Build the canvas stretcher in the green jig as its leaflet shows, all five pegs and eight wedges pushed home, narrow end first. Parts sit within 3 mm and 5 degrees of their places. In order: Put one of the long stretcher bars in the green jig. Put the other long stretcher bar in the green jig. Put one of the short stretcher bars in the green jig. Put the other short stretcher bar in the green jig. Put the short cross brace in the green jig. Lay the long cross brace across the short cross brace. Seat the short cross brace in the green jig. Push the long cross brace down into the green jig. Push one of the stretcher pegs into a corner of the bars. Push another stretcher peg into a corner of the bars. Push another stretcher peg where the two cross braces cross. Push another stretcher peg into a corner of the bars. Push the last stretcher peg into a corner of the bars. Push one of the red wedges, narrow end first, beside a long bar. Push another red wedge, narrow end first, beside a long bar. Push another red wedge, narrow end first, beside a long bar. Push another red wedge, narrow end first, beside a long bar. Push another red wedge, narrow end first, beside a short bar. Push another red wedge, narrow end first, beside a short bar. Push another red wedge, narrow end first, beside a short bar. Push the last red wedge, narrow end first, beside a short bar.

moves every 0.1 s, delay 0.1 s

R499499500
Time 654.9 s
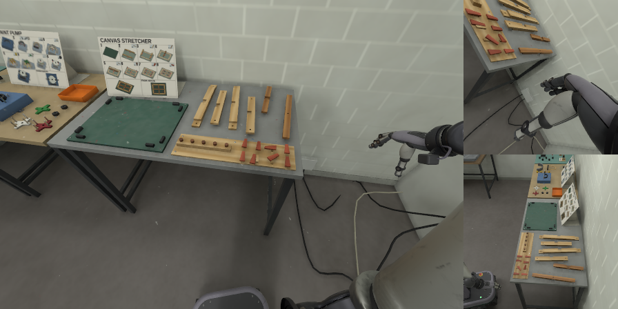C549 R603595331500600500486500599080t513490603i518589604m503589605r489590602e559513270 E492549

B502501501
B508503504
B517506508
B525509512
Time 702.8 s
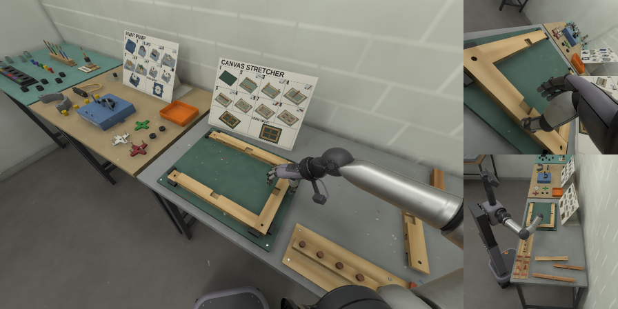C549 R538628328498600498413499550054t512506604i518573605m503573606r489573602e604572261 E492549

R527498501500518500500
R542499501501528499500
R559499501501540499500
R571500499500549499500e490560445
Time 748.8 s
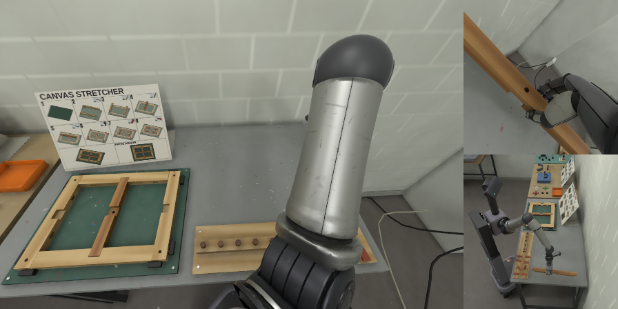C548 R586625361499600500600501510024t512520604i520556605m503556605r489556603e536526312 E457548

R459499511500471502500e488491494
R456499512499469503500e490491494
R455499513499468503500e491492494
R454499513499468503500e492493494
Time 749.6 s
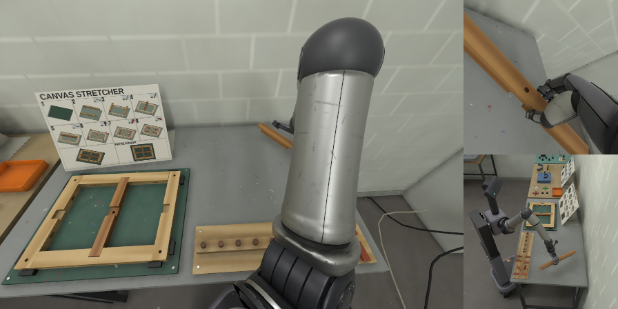C548 R561625368495600495575507566024t512520604i520556605m503556605r489556602e530522309 E457548

R447499512498469502500
R446499511497468502500t505538482i497477491m501489496
R444499510497468502500e524504500
R441499510497468502500e527507502
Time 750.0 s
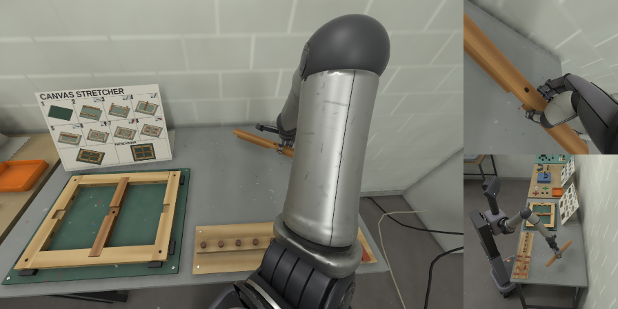C548 R544625372495599491548510587024t512520604i519556605m503556605r489556602e531521308 E457548

R436498509497468502500e524511505
R431498507497469501500e520514509
R425498504497469501500
R419498500497471501500
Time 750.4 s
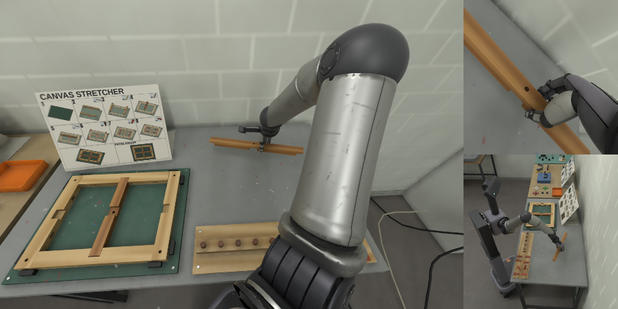C548 R522625375499599485511515598024t513520604i518557605m503556605r489555602e539525310 E457548

R415498494498474501500
R413499488499478501500e472508514
R413499481500483501500e458502508
R414499474501489501500e447497502
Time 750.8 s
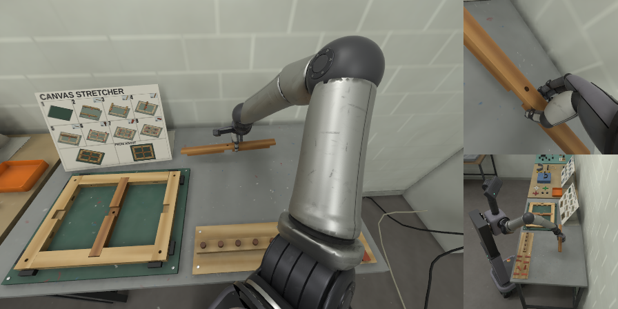C548 R496625374503599483483517597024t513520604i518557605m503556605r489555602e532528314 E457548

R416499467503494501500t502538482r501494498e435491491
R418500460504498502500
R421500455505501502500
R424500451506504502500
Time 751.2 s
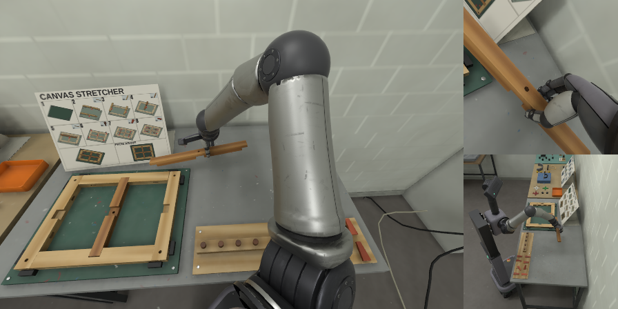C548 R469625364504599487476514596024t513520604i518556605m503556605r489555602e509524310 E457548

R427500447507505502500e424496452
R428501445508506503500e430501447
R430501443509506503500e439506446
R431501442510507503500e451511456
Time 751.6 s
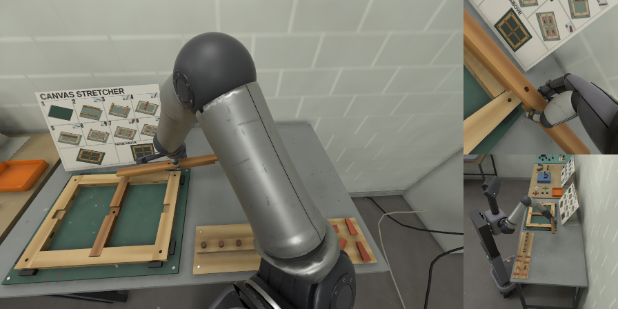C548 R446625349501600494481506598024t513520604i518556605m503556605r489555602e487524294 E457548

R432501440511506502500e464515471
R433500440511506502500e472520487
R437499443511504503500e475524496
R443500449510504503500e476528500
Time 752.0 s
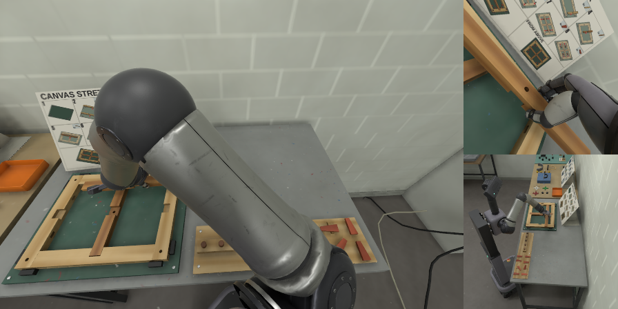C548 R427625333500600505487495599024t513520604i518556605m503556605r489555602e478528287 E457548

R456506459508503502500e478529503
R469514471506502502500e481529505
R482520483e486528510
R492521492e491524513
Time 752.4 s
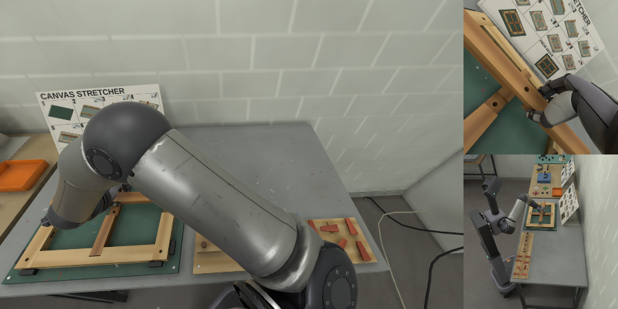C548 R411628319498599515491485598024t513520604i518556605m503556605r489555602e470539289 E457548

R497515497e496516511
R500508499
hold
hold
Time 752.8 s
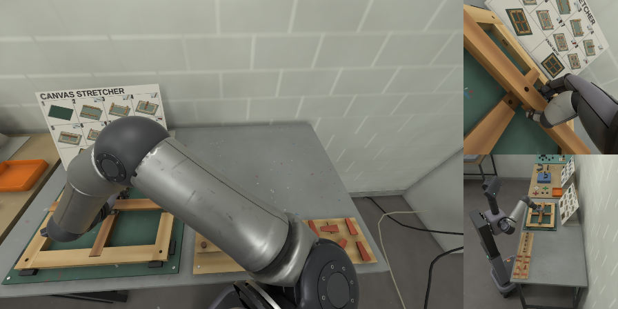C548 R409633318497599516492484598024t513520604i518556605m503556605r489555602e468543291 E457548

hold
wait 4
R501499500t501538482
hold
hold
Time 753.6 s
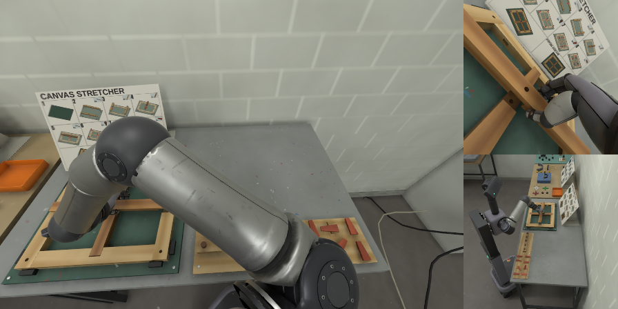C548 R409633318497599516492484598024t512520604i518556605m503556605r489555602e469543291 E457548

R502501499500499500500
R502503499500498500500e502503507
R503505500500497500500e503504510
R503505500500496501500e503505511
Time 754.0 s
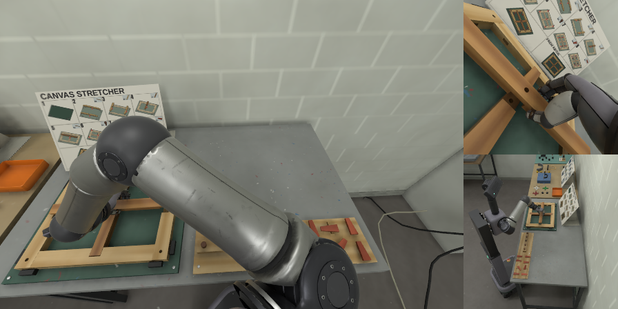C548 R409634318497599516490484598023t512520604i518556605m503556605r489556602e469543293 E457548

R502504500e502504508
R501503499
hold
R499501499
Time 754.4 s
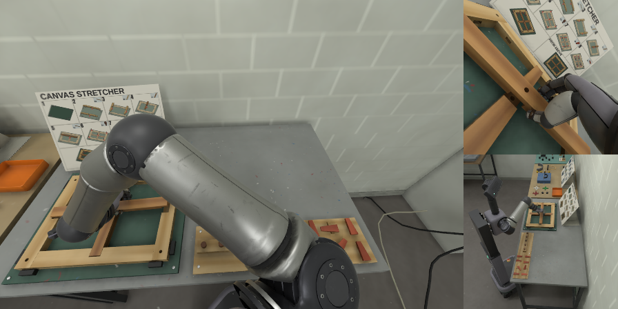C548 R410636318496599515488484598023t512520604i518556605m503556605r489556602e470544295 E457548

hold
R499500499
R500501499
R500503499500500501500
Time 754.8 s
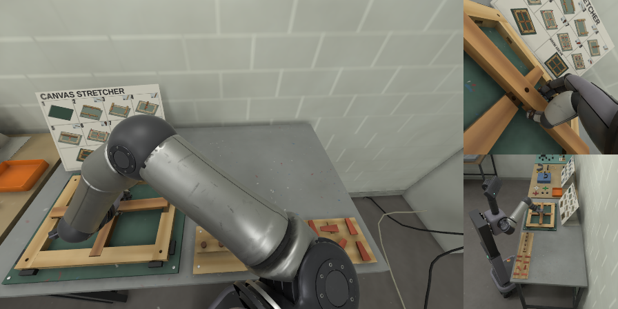C548 R410636318496599515487484598023t511520604i518556605m503556605r489556602e469545295 E457548

R501504499500500502500
R501505499
R501505499500500502500
R501506499500499502500
